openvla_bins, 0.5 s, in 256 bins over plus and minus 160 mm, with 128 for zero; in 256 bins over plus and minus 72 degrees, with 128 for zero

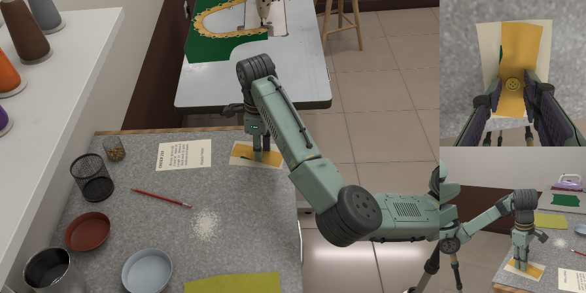R 106 10 1095, 11 71 70, 26 -70 67, 30. Camera 1679, -11 -70 -70

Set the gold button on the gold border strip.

126 119 119 128 128 128 90
